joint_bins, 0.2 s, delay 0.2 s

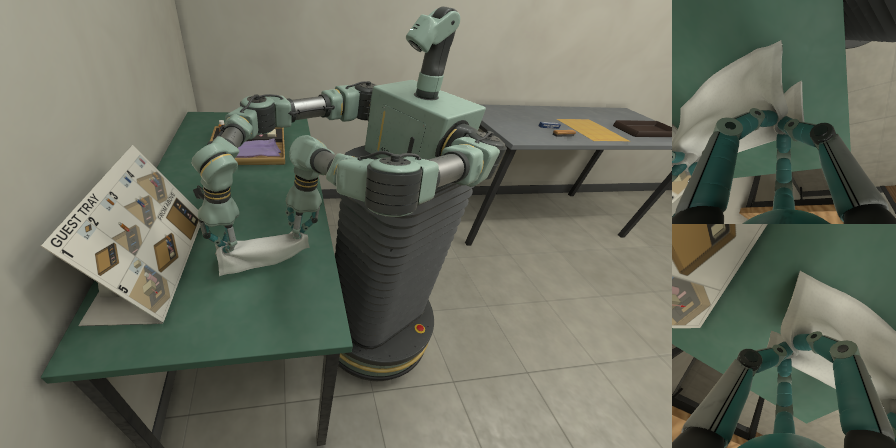R joints 90 14 -92 64 -127 103 36, 630 -84 115, 10 -2 -100, -95 30 -10, 12, tips 0 4 144, 16 11 144, -17 10 145. L joints 99 11 -103 110 -118 91 -126, 425 -18 116, 10 -1 -100, -95 30 -10, 7, tips 0 0 145, 13 -9 146, -16 -10 144. Torso joints 340. Base. Camera 790 565 715, -50 -59 -64, -80 60 7

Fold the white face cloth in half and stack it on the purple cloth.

129 123 126 122 127 124 121 0 128 128 128 128 128 128 128 128 128 127 128 128 128 123 127 137 0 128 128 128 128 128 128 128 128 128 128 128 128 128
